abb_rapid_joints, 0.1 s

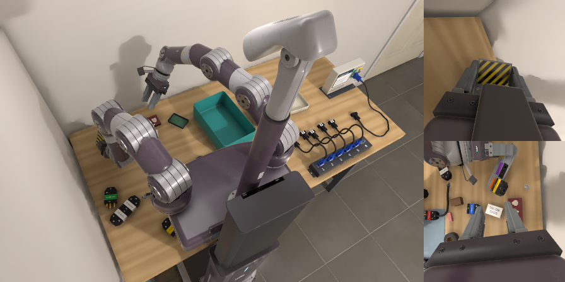R joints -18 54 22 49 -140 -61 -102, 531 101 1021, -17 54 -82, 98 17 -9, 42. L joints 18 60 40 86 -4 -71 53, 539 327 882, 88 21 -42, 47 -50 73, 64. Torso joints 809. Base. Camera -315 307 2044, 46 -30 -84, -45 -89 7
T_ROB_R: MoveAbsJ [-18.4,53.7,21.7,49.2,-139.7,-61.3,-101.6], vmax, fine, tool0;
T_ROB_R: g_MoveTo 41.8;
T_ROB_L: MoveAbsJ [17.8,60.0,40.1,85.9,-4.1,-71.3,52.6], vmax, fine, tool0;
T_ROB_L: g_MoveTo 63.7;
Set_torso [809.1];
Set_base [0.0,0.0,0.0];

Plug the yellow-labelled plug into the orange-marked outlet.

T_ROB_R: MoveAbsJ [-18.2,53.6,21.4,49.2,-140.1,-61.9,-101.3], vmax, fine, tool0;
T_ROB_L: MoveAbsJ [13.2,57.8,40.0,88.4,9.0,-67.8,51.8], vmax, fine, tool0;
T_ROB_L: g_MoveTo 53.7;
